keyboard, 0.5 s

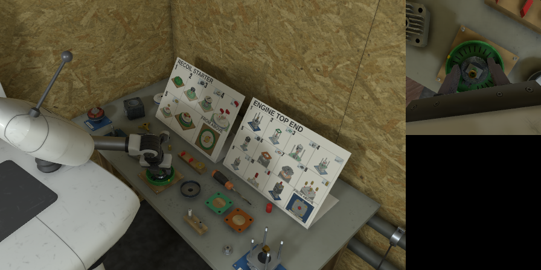R -169 1022 999, 6 92 38, 99 0 -14, 55. Base. Camera 1886, 0 64 77, 100 0 0

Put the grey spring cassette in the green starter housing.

> r11 z11
